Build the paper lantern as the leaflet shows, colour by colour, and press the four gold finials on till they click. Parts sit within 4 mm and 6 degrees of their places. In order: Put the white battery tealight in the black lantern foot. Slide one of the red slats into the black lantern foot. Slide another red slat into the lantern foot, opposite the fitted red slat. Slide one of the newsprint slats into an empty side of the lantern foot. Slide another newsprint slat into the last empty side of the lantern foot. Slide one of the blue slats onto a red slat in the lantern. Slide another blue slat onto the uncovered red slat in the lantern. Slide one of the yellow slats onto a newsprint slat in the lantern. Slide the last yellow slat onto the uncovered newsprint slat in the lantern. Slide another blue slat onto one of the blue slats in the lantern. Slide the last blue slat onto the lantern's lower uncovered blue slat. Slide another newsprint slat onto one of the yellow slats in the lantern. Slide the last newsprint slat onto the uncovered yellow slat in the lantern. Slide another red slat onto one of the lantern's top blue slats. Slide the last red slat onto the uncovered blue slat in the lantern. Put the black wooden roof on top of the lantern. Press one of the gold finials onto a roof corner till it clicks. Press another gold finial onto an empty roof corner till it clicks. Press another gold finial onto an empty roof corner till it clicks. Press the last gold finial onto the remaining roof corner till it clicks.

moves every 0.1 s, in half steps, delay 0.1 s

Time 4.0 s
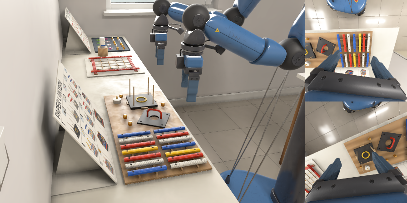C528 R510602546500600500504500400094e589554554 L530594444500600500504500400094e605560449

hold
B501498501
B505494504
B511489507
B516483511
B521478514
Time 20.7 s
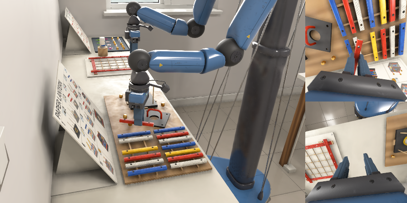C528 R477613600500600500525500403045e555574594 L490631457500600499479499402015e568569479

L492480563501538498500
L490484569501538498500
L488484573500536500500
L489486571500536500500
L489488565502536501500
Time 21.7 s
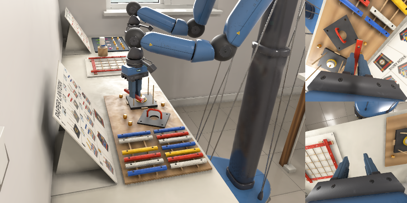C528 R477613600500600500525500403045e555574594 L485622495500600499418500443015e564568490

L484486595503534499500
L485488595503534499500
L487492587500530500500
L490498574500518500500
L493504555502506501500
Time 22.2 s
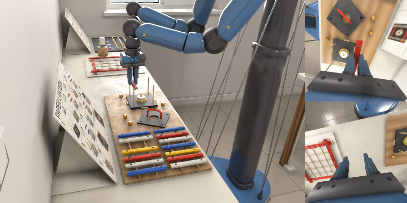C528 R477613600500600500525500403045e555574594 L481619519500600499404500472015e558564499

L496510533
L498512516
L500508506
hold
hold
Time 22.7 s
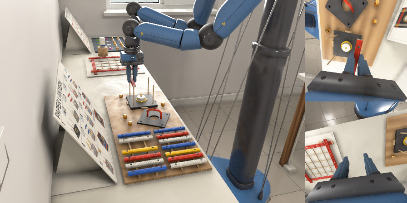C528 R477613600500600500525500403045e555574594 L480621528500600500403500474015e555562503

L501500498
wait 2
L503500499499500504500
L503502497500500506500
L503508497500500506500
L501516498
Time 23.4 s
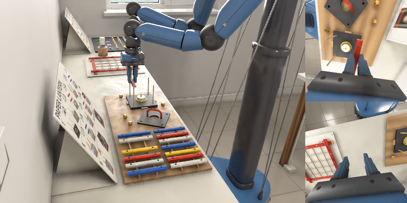C528 R477613600500600500525500403045e555574594 L480621528498600500403498474015e557563503

L500528500
L500538500
L500556500
L500570500
L500568500
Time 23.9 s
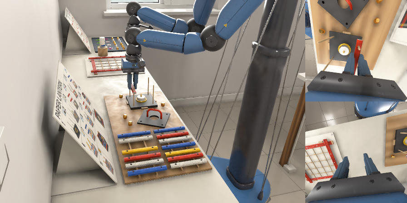C528 R477613600500600500525500403045e555574594 L480631528497600500403497474015e557563503

L500554500
L500538500
L501524498
L501510498
L500502500
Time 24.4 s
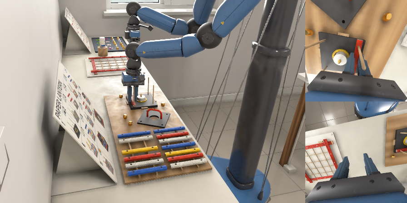C528 R477613600500600500525500403045e555574594 L480645528496600500403497474015e554561504

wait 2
L500498500500500500510
L500498500500500500504
L502496501
L502484501500498500500
L500464500500494500500
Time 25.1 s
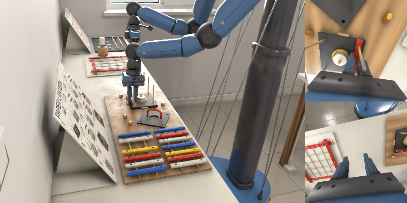C528 R477613600500600500525500403045e555574594 L480645528496600500404496474019e554561504

L501436498500488500500
L503416497500480500500
L504410495501472498500
L506418491501466498500
L506440490501462498500
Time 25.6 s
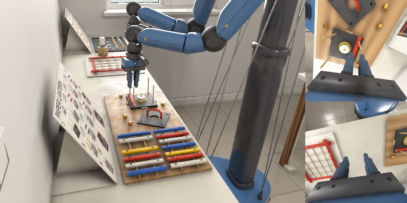C528 R478613600500600500525500403045e555574594 L480627527496600500409496460019e558564502

L510466485501464498500
L520490471501466498500
L530508458501466498500
L536516448500464500500
L540518438500464500500
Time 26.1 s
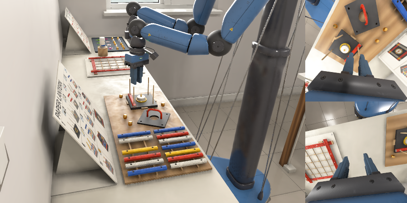C528 R477613600500600500525500403045e555574594 L486620519498600499430498429019e563567499

L542520437501464498500
L542520437501462498500
L542520439500462500500
L542520439500462500500
L542518437501464498500
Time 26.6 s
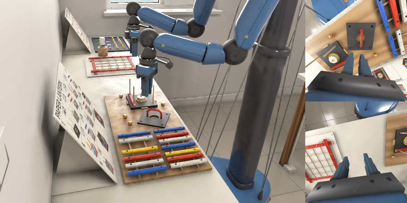C528 R477613600500600500525500403045e555574594 L497625502498600499459499409019e576573492

L543518435501464498500
L543520435500462500500
L544522434500462500500
L547522431498464499500
L550522429499464497500
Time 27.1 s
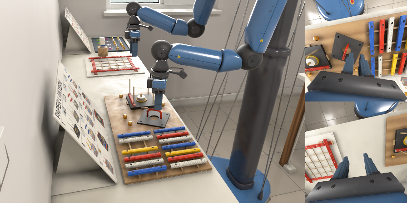C528 R477613600500600500525500403045e555574594 L509631483499600500494500400019e589575487

L551522428501464498500
L549524427500468500500
L540526438500476500500
L531528454498484499500
L519526473
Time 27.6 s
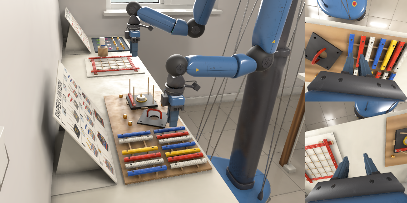C528 R478613600500600500525500403045e555574594 L522638465500600501523501403019e598576487

L509522488
L501512496500500500500
hold
hold
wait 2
L499504502
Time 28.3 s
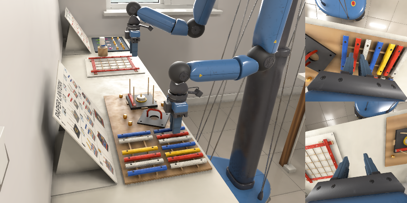C528 R478613600500600500525500403045e555574594 L524642462500600500525500403019e599576487

L497512503
L497516501
L500518500
L502516501
L502512501
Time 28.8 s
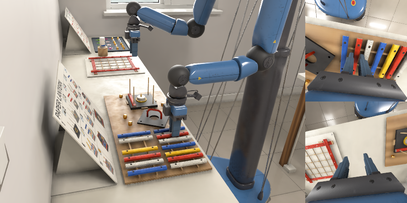C528 R477613600500600500525500403045e555574594 L523645463500600500525500403019e599576487

L502508501
L500502500
hold
hold
L500500500500498500491
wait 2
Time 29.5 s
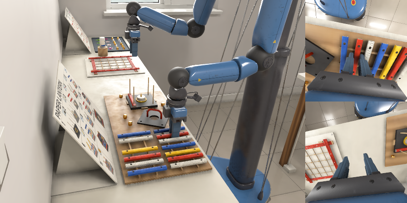C528 R477613600500600500525500403045e555574594 L523647463500600500525500403019e599576487

hold
hold
hold
L500496500500502500500
L500484500500504500494
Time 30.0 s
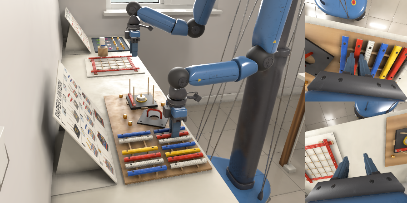C528 R477613600500600500525500403045e555574594 L523647463500600500525500403015e599576487

L502470501500510500500
L500456504500520500500
L496444509500528500500
L496442516500534500500
L494446521500536500500
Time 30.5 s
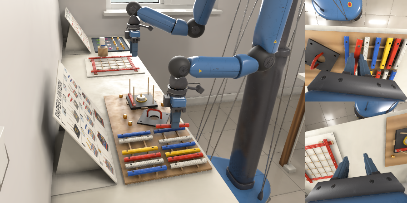C528 R478613600500600500525500403045e555574594 L523636464500600500508500400015e600576487

L492454525500536500500
L491460529500538500500
L489464532501538498500
L488468536501536498500
L489474539500536500500
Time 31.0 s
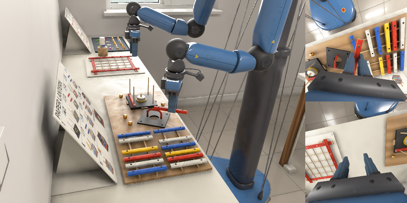C528 R478613600500600500525500403045e555574594 L521625471500600500476500403015e599576487

L487478542500538500500
L486482546500538500500
L484484550500536500500
L482486555502536501500
L482490560503536499500
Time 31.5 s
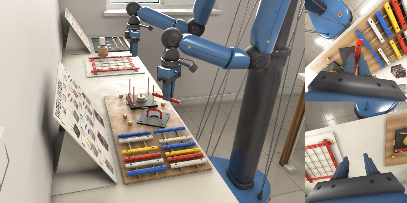C528 R478613600500600500525500403045e555574594 L517618485500600499440499420015e595576487

L481494563501536498500
L480496565500538500500
L480496567502538501500
L478498571502536501500
L475498583500534500500
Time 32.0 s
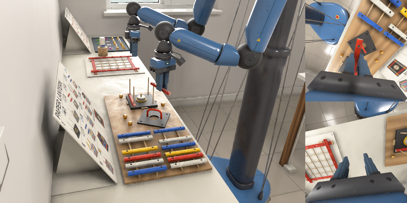C528 R477613600500600500525500403045e555574594 L511617503500600500416500446015e589575490

L472498592500534500500
L469500593502532501500
L471502588502530501500
L477506573502518501500
L484510556500506500500
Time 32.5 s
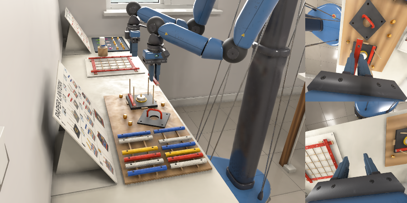C528 R477613600500600500525500403045e555574594 L503618527500600499404500473015e577573497

L491514533
L497516514502500501500
L499510504
hold
hold
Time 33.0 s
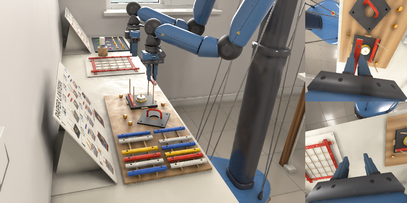C528 R477613600500600500525500403045e555574594 L502621534500600500403500474015e574571501

hold
hold
L499506502
L499516502
L499524502
L500534500
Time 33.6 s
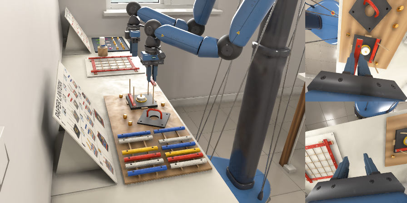C528 R477613600500600500525500403045e555574594 L501622534500600500403500474015e574571501

L500554500
L501574498
L500574500
L500562500
L500544500
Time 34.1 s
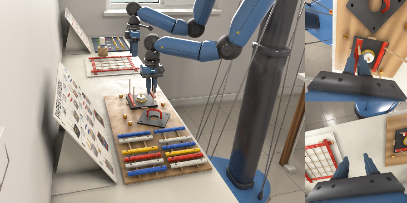C528 R477613600500600500525500403045e555574594 L501639534500600500403500474015e573571501

L500528500
L502512501
hold
hold
L500500500
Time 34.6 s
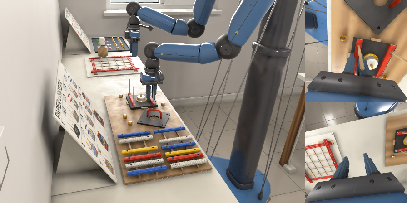C528 R477613600500600500525500403045e555574594 L501646534500600500403500474015e573570501

L500500500500500500510
L500500500500500500504
L500498500
L500484500500496500500
L496462499502492501500
L498438495500482500500
L499418491500472500500
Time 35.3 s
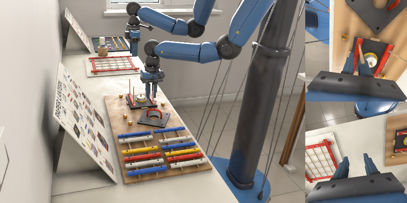C528 R478613600500600500525500403045e555574594 L501642534500600501404500471019e573571501

L499418487500468500500
L499430482500464500500
L497448475500462500500
L497464471499462497500
L496480468499462497500
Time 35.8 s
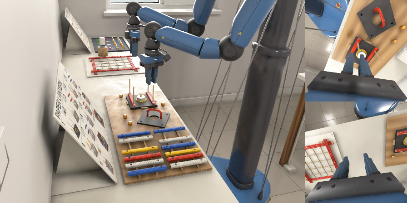C528 R478613600500600500525500403045e555574594 L501622530499600501418499443019e575572499

L493494463500462500500
L492506449500462500500
L490514438500462500500
L491518432500462500500
L492518430498462499500
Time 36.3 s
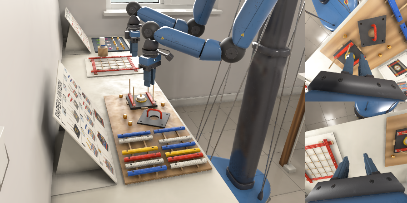C528 R477613600500600500525500403045e555574594 L499621517500600501444500417019e575572495

L489516431498462499500
L489516431500462500500
L490518429499462502500
L490520427499464502500
L489518425500464500500
